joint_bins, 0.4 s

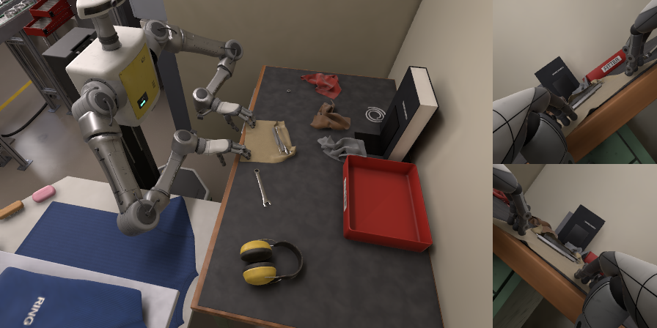R joints 37 50 -83 134 -28 -79 91, 513 -98 901, 51 11 -85, 83 18 52, 104, tips 9 -10 133, 25 114 134, 7 115 135, -11 113 132. L joints 52 46 -100 133 -30 -95 106, 510 83 905, 58 -7 -81, -81 10 -58, 81, tips 11 -4 134, 24 -101 135, 6 -101 135, -12 -99 131. Torso joints 718. Base. Camera 727 -835 1820, -14 61 -78, 98 21 -1

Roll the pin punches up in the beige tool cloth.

123 125 126 133 121 120 126 229 128 128 128 128 129 127 128 127 128 128 128 128 126 128 126 131 123 126 126 158 128 128 128 128 129 128 128 129 128 128 128 128 128 128 128 128
